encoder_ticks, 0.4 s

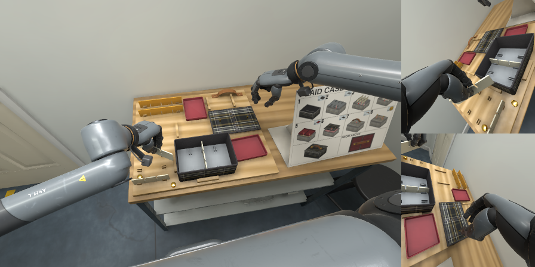R joints 28 95 -42 117 98 -37 -15, 530 -328 208, 1 0 -100, 75 66 1, 20, tips 17 28 123, 25 65 125, 6 65 125, -13 40 67. L joints 30 58 -60 134 25 -64 48, 451 57 164, 1 0 -100, -83 56 -1, 0, tips 16 -40 123, 24 -53 125, 6 -54 124, -13 -42 57. Torso joints 738. Base. Head -13 55. Camera 120 -16 682, 56 -13 -82, -22 -98 0
2370,3124,1570,3378,3158,1624,1883,20,17,28,123,25,65,125,6,65,125,-13,40,67,2390,2703,1367,3577,2337,1325,2594,0,16,-40,123,24,-53,125,6,-54,124,-13,-42,57,738,0,0,2048,1903,2674

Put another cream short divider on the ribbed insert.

2369,3123,1570,3378,3156,1625,1883,21,17,28,123,26,66,125,6,65,125,-13,40,67,2491,2700,1345,3564,2501,1389,2422,0,19,-58,116,23,-41,120,6,-46,120,-13,-41,57,738,0,0,2048,1904,2674
